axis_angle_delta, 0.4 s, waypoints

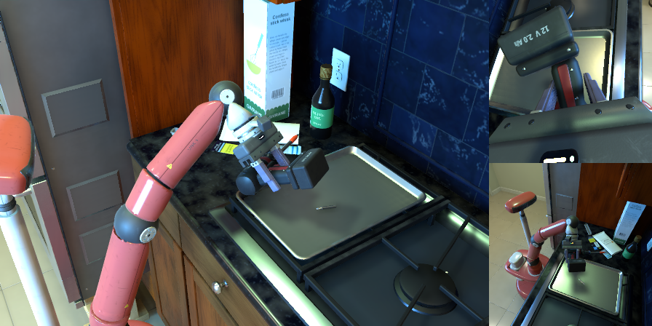R 493 -148 1048, 27 -64 -72, -94 -32 -6, 49. Camera -78 -892 1770, 43 68 -59, 84 -54 -1

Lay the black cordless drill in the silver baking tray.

position: 0.3 -3.4 -1.2; rotation: -0.15 -0.15 -0.98 15.3; gripper: 3.9
